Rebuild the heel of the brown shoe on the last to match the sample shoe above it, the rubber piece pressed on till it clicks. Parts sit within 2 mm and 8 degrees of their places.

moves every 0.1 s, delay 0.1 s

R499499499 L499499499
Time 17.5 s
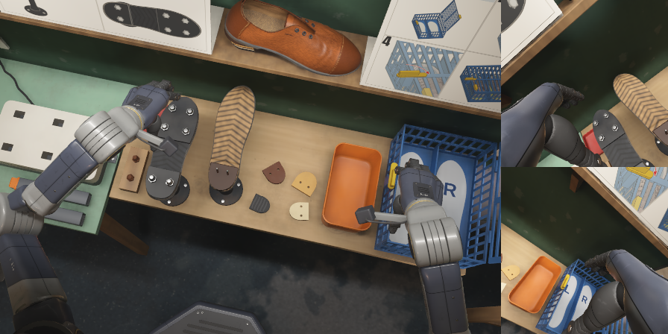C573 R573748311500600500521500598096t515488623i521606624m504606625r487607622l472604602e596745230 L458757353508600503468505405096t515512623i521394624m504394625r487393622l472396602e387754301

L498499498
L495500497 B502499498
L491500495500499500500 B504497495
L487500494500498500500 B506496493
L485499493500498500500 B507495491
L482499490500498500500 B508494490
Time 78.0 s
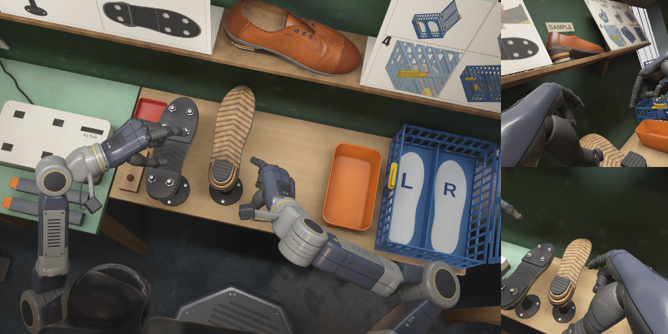C573 R502772322449585513520497598072t515488623i515606624m506543574r490540566l479539560e590766270 L462761340573567514448567447045t515495624i515412625m506457574r491460566l479461560e396791260

hold
hold
hold
hold
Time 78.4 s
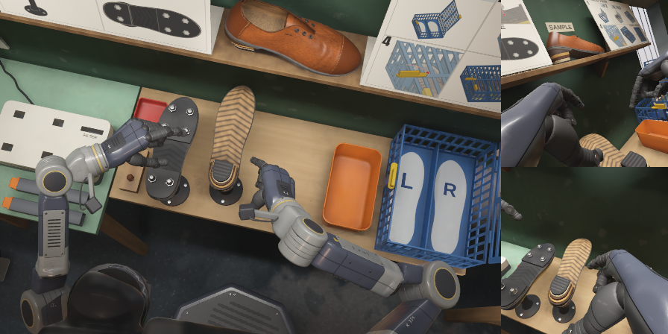C573 R502772322449585513520497598072t515488623i515606624m506543574r490540566l479539560e590766270 L462761340573567514448567447045t515495624i515412625m506457574r491460566l479461560e396791260

hold
hold
hold
hold
hold
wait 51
done
